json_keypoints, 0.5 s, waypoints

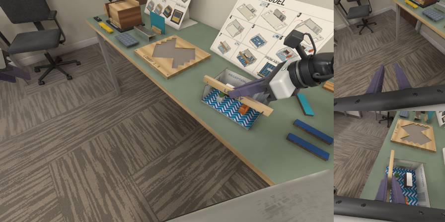R 431 -329 103, 55 33 -77, 51 -86 0, 11. L 648 338 140, 64 2 -77, 3 -100 0, 32. Base. Camera 143 -20 451, 61 -17 -78, -26 -96 0
{"right": {"points": [364.9, -368.6, 194.8, 423.4, -315.8, 103.0, 439.2, -342.3, 103.0]}, "left": {"points": [571.7, 335.3, 232.7, 649.2, 312.0, 140.4, 647.4, 364.0, 140.4]}, "base": [0.0, 0.0, 0.000]}

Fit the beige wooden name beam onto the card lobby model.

{"right": {"points": [366.1, -370.7, 181.8, 426.8, -321.5, 90.2, 437.0, -338.7, 89.9]}, "left": {"points": [571.7, 335.1, 232.8, 649.2, 312.0, 140.3, 647.4, 364.0, 140.4]}, "base": [-0.1, 0.0, 0.000]}
